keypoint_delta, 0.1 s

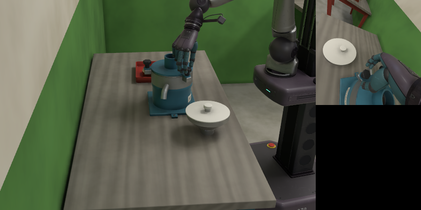R 107 587 1377, 0 100 0, -50 0 -87, 47, tips 14 16 124, 23 78 125, 7 78 125, -10 41 66, -21 39 60. Base. Camera 784, 0 48 88, 100 0 0

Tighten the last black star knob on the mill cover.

R500504501501499504497499496t500500500i500500500m500500499r500500500l500500500 B500500500
